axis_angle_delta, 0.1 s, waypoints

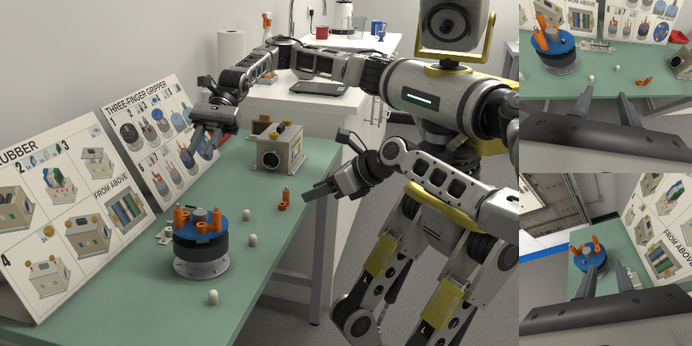R 567 -172 208, 62 55 -56, 66 -75 0, 30. L 380 11 151, 43 -70 -57, -85 -53 0, 44. Base. Camera 908 828 603, -40 -83 -39, -90 43 1

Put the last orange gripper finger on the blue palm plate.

right position: -3.5 -4.3 -0.3; rotation: 0.00 0.06 -1.00 8.0
left position: -1.8 -5.0 -1.0; rotation: 0.00 -0.07 -1.00 7.5
base: 0.0 0.0 0.0
